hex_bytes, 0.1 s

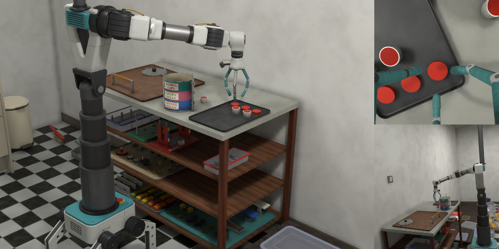R 244 933 2597, 0 100 0, 19 0 98, 57, tips 0 -36 199, 30 17 199, -31 18 199. Base. Camera 995, 0 39 92, 100 0 0

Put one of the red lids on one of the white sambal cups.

7FF7FF856800800800AB4800800800800800800800800800800800800
